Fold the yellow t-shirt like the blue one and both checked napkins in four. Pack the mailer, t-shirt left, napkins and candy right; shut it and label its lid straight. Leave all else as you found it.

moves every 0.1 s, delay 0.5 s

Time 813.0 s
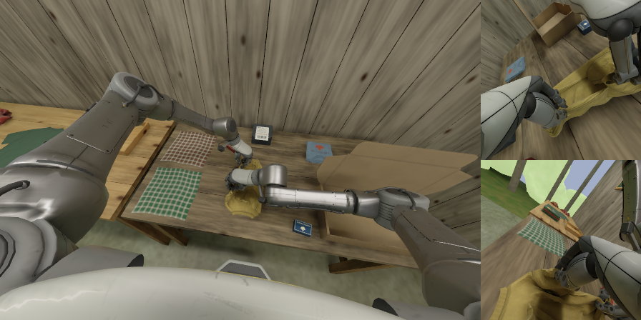C552 R492660334474596509410472534000t519549631i523563636m506559634r488556632e607606288 L499665371478598503404478515000t519449632i527438636m506441634r489445632e429557341 E509552

R513510497501495504500t503529483 L509506497501500505500t504470482
R512511497501495504500t503529483 L509507497501501504500t504470482
R512511498500496504500t503529484 L509507497501501504500t504470482
R511512498500496503500t503529484 L508508497501500503500t504470482
R509512497501496503500t503529484 L508507498501500503500t504470482
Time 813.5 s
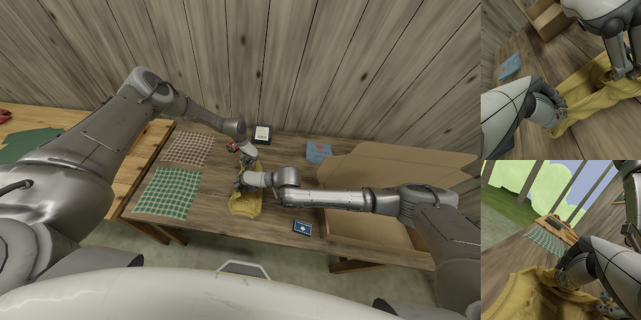C552 R500662332463592509411462524000t519549631i524563636m506559634r488556632e616598287 L504666371470595504406470515000t519449632i527438636m507441634r489445632e440555342 E509552

R508511497501497503500t503529483 L507507497501500503500t504470482
R507510498500497503500t503529483i497474489 L507506498501500503500t504470482
R506510498500497502500t503529483 L506506498501500502500t504470482
R505508498500497502500t503529483r500499500 L505506498501500502500t504470482
R503504498t503530483m500490496 Lt504470482
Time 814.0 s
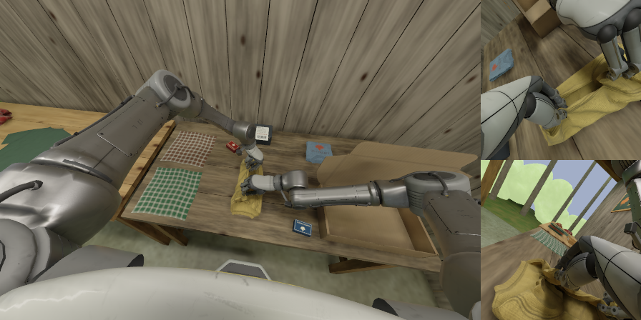C552 R507668331455589507412455516000t519550631i524563636m506560634r488556632e617589291 L509670370463593506408463514000t519449632i527438636m507441634r489445632e450556342 E509552

Rt503530483 Lt504470482
Rt503530483 Lt504470482
Rt504530483m500489495r500499500 Lt504470482
Rt504530483 Lt504470482
Rt504530483 Lt504470482
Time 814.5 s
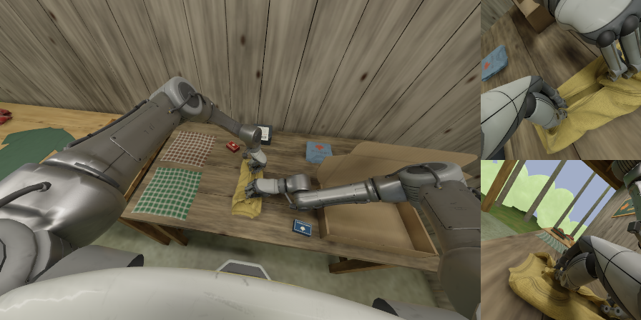C552 R510674331450587505414450511000t519550631i526561636m506560634r488556632e615587295 L513674369458591507410458514000t519449632i527438636m507441634r489445632e457560341 E509552

R498499500t504530483 Lt504470482
Rt504530483 L498499499t504470482
Rt504530483 Lt504470482
Rt504530483 Lt504470482
Rt504530483 Lt504470482
Rt504530483 Lt504470482
R495495499501501499500t504530483 L496496499499500499500t504470482
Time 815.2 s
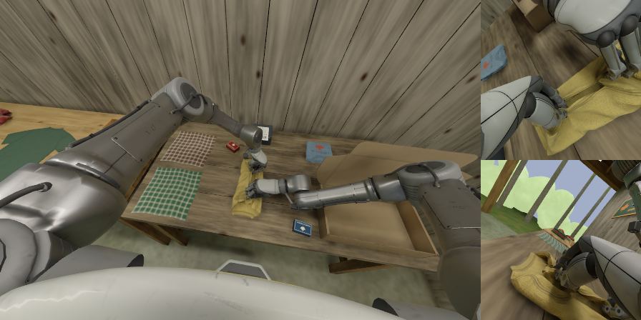C552 R511674331450586505414450510000t519550632i526561636m507559635r488554632e615586295 L513674369458590507411457514000t519449632i527438636m507441634r489445632e457560341 E509552

R489489500501502497500t504530482i494475488 L491492500499500497500t504470482
R485485500500502496500t504530482 L487490500499500496500t504470482
R484485500500502496500t504530482 L485490501499500495500t504470482
R484486500500502496500t504530483 L486491501499500495500t504470482
R485488500500502496500t504530483 L487491501500500496500t504470482
R486489501500502496500t504530483 L488493500499500496500t504470482
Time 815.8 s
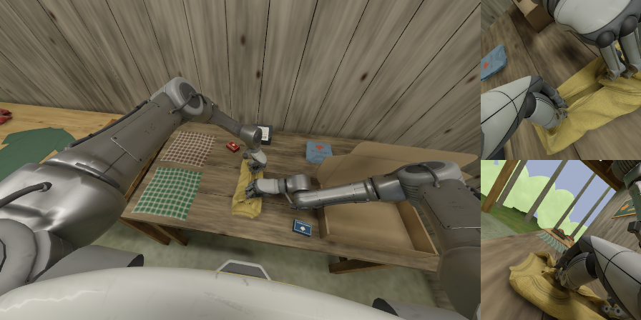C552 R510673331450587506414450511000t519550632i526561636m507560635r488554632e615587295 L512674369458591506410458514000t519449632i527438636m507441634r489445632e456559341 E509552

R485490501500502497500t504530482 L489494501499500496500t504470482
R485493500500502497500t504530482 L488496501499500496500t504470482
R485494500500503496500t504530483 L488497501500499496500t504470482
R485495500500503497500t504530483 L487499500500500497500t504470482
R484497500500502498500t504530483 L487499500499500498500t504470482
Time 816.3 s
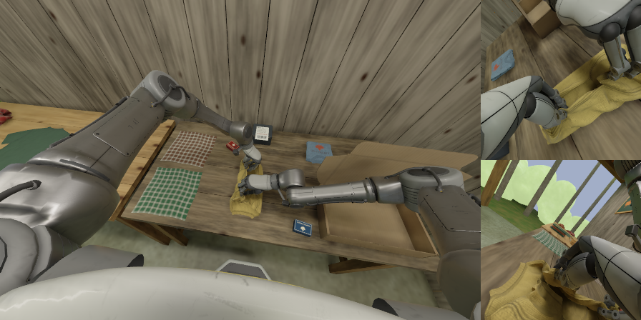C552 R503667332458590507411457514000t519550632i526561636m507560635r488554632e615590293 L506669370466594505407466515000t519449632i527438636m507441634r489445632e445556342 E509552

R485497501500501498500t504530482 L487499501t504470482
R484497501500501497500t504530482 L487500501500500499500t504470482
R485498501500502497500t504530483 L488501501500500499500t504470482
R486498500499502498500t504530483 L489501500500500499500t504470482
R491498500500502499500t504530482 L492500500500500499500t504470482
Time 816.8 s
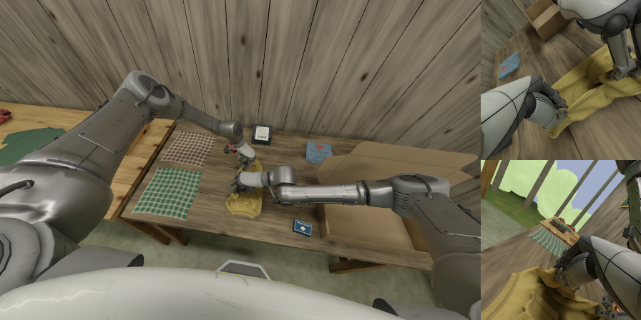C552 R495663332464593508409463518000t519550632i526561636m507560635r488554632e612596292 L500668371473596504405473515000t519449632i527438636m507441634r489445632e434557342 E509552

R495498500500501499500t504530482 L496500500t504470482
R500500499500500501500t504530483 L500501499500500501500t504470482
R505501498501498503500t504530483 L503501499501500503500t504470482
R510503497501497504500t504530482 L506501498501500505500t504470482
R514504497501497505500t504530482 L508500498501500505500t504470482
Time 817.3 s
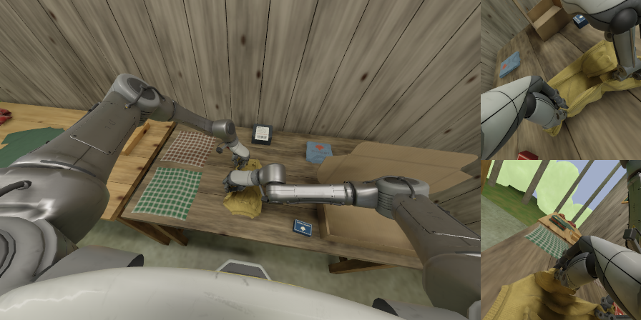C552 R487662333468595508408467521000t519550632i526561636m507560635r488554632e605601294 L494669372475597503404475515000t519449632i527438636m507441634r489445632e428558341 E509552

R516506497501498505500t504530483 L509501497501500505500t504470482
R517507497501497504500t504530483 L510501497501500505500t504470482
R516508496501497504500t504530482 L510502497501500505500t504470482
R515507497501497504500t504530482 L509503497501500504500t504470482
R513507496500498504500t504530483 L508503498501500503500t504470482
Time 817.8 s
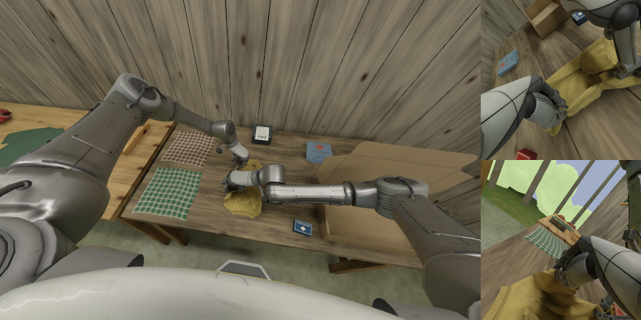C552 R488663333466594508409465520000t519550632i526561636m507560635r488554632e606600293 L494669372472596504405472515000t519449632i527438636m507441634r489445632e430558341 E509552

R512508497500498503500t504530483 L508503498501500502500t504470482
R512509497500498502500t504530482 L508504497500500502500t504470482
R512509497500498502500t504530482 L509504497500500502500t504470482
R512510497500499503500t504531482 L509505497501500502500t504470482
R511510497500499503500t504531483 L509506497501500502500t504470482
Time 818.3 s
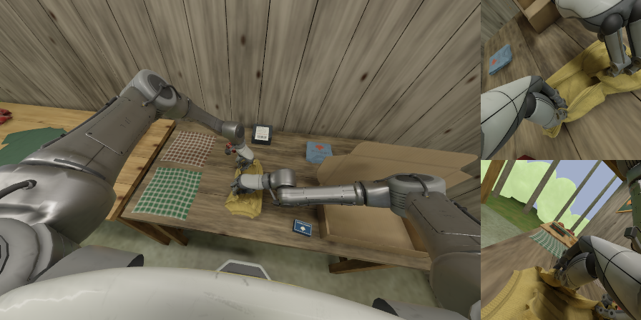C552 R496667332457590508411456514000t519550632i526561636m507559635r488554632e611595293 L498671371463593505408463514000t519449632i527438636m507441634r489445632e440556342 E509552

R508507498t504530482 L506504498t504470482
Rt504531482 L502501498500500501500t504470482
Rt504531482 Lt504470482
Rt504531482 Lt504470482
Rt504531482 Lt504470482
